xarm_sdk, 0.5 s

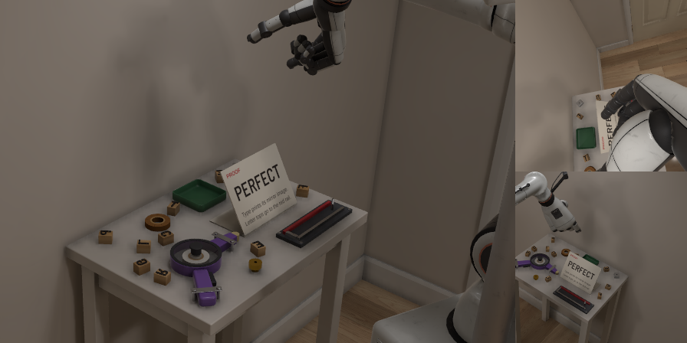R 597 167 422, 62 50 -61, 11 -82 -57, 70, tips 22 3 177, 22 126 178, 9 62 105, -14 56 93, -31 55 85. Camera -776 1040 993, 76 -47 -46, -50 -87 6
arm.set_servo_cartesian([596.8, 166.6, 422.3, -136.9, -34.0, -20.2])
arm.set_gripper_position(436)
arm.move_thumb(21.6, 2.9, 176.5)
arm.move_index(21.6, 126.4, 178.2)
arm.move_middle(8.6, 61.8, 105.3)
arm.move_ring(-14.2, 56.5, 93.5)
arm.move_little(-30.6, 55.0, 85.3)

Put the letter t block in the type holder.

arm.set_servo_cartesian([629.8, 218.0, 340.1, -143.7, -15.8, -36.2])
arm.set_gripper_position(254)
arm.move_thumb(21.6, 24.6, 176.6)
arm.move_index(21.6, 110.1, 178.2)
arm.move_middle(8.6, 61.8, 105.2)
arm.move_ring(-14.2, 56.6, 93.4)
arm.move_little(-29.4, 54.6, 85.5)
